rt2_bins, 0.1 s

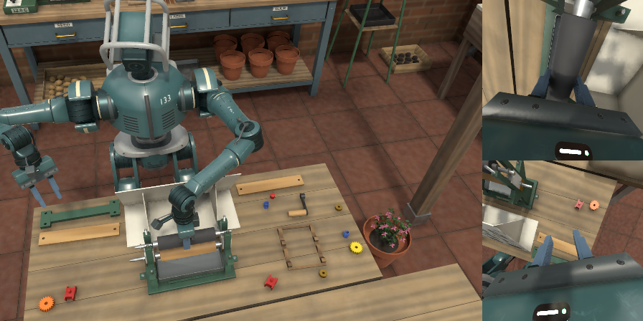R 383 -327 314, 37 21 -91, 49 -87 -1, 40. L 526 55 183, 0 0 -100, -100 0 0, 43. Base. Camera 1301 -16 1372, -66 20 -73, 24 97 5

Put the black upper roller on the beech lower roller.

0 128 128 128 128 128 128 163 128 128 128 128 128 128 178 128 128 128
